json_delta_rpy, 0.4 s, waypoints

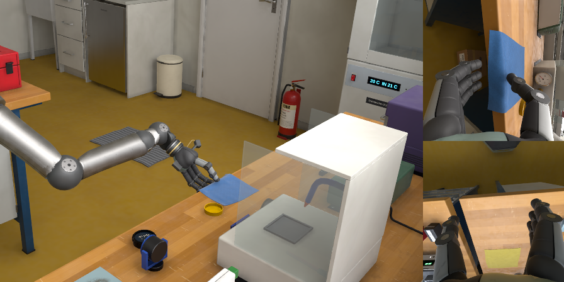R 545 -126 136, 0 0 -100, 0 100 0, 126, tips 0 -75 145, 23 74 147, 0 74 147, -23 74 147. L 521 787 -5, 75 29 -59, 65 -16 74, 46, tips 0 34 145, 23 -30 147, 0 -30 147, -23 -30 147. Camera 1415 -359 802, -56 72 -41, 77 64 6

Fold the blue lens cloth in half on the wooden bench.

{"right": {"position": {"x": -0.3, "y": -0.1, "z": 0.2}, "rotation": {"roll": 0.1, "pitch": -0.1, "yaw": 0.0}}, "left": {"position": {"x": 12.9, "y": -3.1, "z": -0.1}, "rotation": {"roll": -1.8, "pitch": -8.2, "yaw": -1.8}, "grip": 0.31, "thumb": {"thumb_x": 0.0, "thumb_y": -5.9, "thumb_z": -0.4}, "index": {"index_x": 0.0, "index_y": 3.4, "index_z": -0.5}, "middle": {"middle_x": 0.0, "middle_y": 3.4, "middle_z": -0.5}, "ring": {"ring_x": 0.0, "ring_y": 3.4, "ring_z": -0.5}}}
